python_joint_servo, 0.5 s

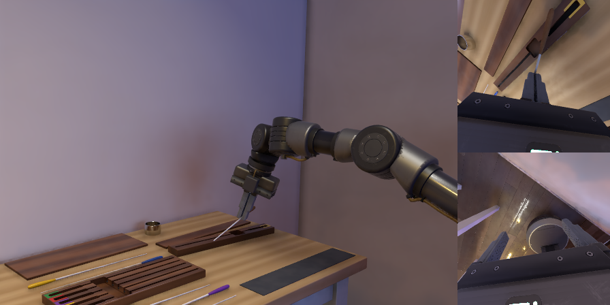R joints 133 -17 -131 75 -44 53 -172, 532 61 32, 0 0 -100, 0 -100 0, 110. L joints -54 145 -44 36 28 64 -41, 557 777 85, 10 30 -95, -31 -89 -32, 2. Torso joints 489. Camera -728 793 462, 99 2 -17, 2 -100 1
right.servo_j([2.324, -0.289, -2.287, 1.304, -0.776, 0.924, -3.003])
right.gripper.move(0.110)
left.servo_j([-0.939, 2.523, -0.772, 0.623, 0.482, 1.124, -0.723])
left.gripper.move(0.002)
torso.move(0.489)

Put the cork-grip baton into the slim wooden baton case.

left.servo_j([-0.967, 2.481, -0.786, 0.584, 0.653, 0.969, -0.955])
left.gripper.move(0.000)
